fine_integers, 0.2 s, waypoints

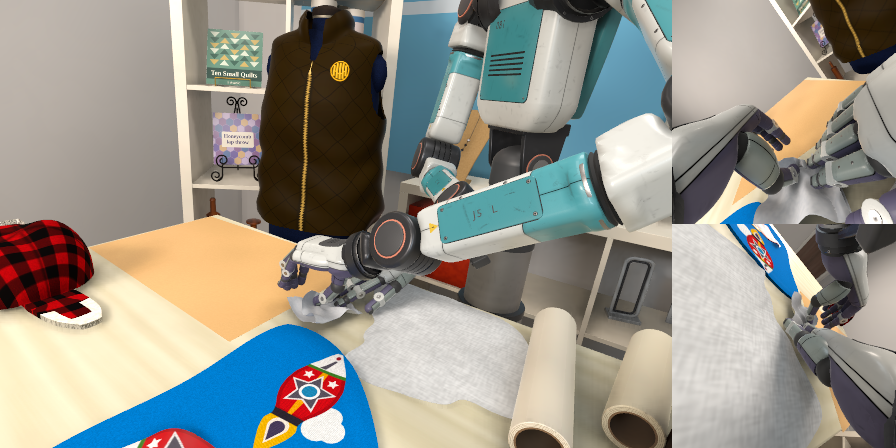R 290 140 755, 10 -15 -98, 97 22 7, 29, tips 55 104 75, 26 143 89, 3 153 93, -18 141 93, -39 120 81. L 425 159 808, 26 -30 -92, -63 67 -40, 31, tips 15 -25 122, 21 -70 123, 4 -70 123, -13 -70 119, -27 -72 108. Camera 481 741 1122, -15 -93 -32, -99 14 6
29013,14025,75528,18556,23136,-765,2879,5540,10384,7475,2581,14266,8872,345,15261,9325,-1783,14131,9274,-3930,11998,8099,42495,15857,80833,-10836,27418,-5785,3069,1463,-2462,12181,2083,-7040,12289,399,-7021,12270,-1262,-7043,11930,-2722,-7209,10788

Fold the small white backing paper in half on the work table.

28925,13864,75029,18589,23223,-1002,2588,5544,10408,7490,2663,13930,9258,443,14968,9713,-1768,14188,9231,-3927,12000,8095,42414,16135,80940,-10175,28100,-5123,3131,1445,-2453,12185,2084,-7028,12327,401,-7007,12295,-1259,-7048,11928,-2714,-7230,10810
